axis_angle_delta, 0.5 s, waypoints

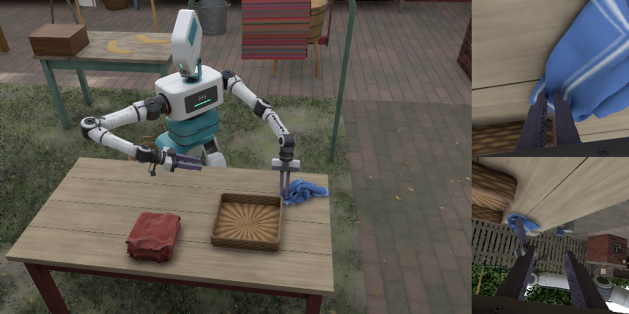R 413 -230 956, 40 82 -41, -90 44 0, 45. L 707 49 804, 27 -30 -91, 75 67 0, 12. Base. Camera 1679 -1011 2106, -62 50 -60, 64 77 -3

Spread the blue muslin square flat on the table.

right position: 0.0 0.0 0.0
left position: 0.5 0.4 0.0; rotation: -0.21 0.83 0.51 0.1; gripper: 0.6
base: 0.0 0.0 0.0
